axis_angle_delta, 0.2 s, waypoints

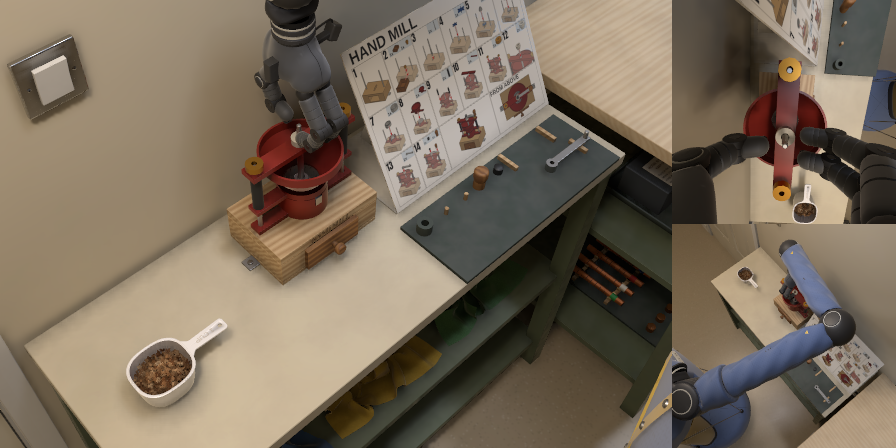R 770 -195 237, 0 -1 -100, -97 26 0, 33, tips 0 -29 159, 15 27 160, -15 27 160. Base. Camera 243 515 1095, 34 -53 -78, -84 -55 0

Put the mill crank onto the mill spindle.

position: 0.0 0.0 1.0; rotation: 0.34 -0.94 -0.01 0.4; gripper: 3.4; thumb: 0.0 0.0 -0.1; index: 0.0 -0.1 0.0; middle: 0.0 0.0 0.0
base: 0.0 0.0 0.0
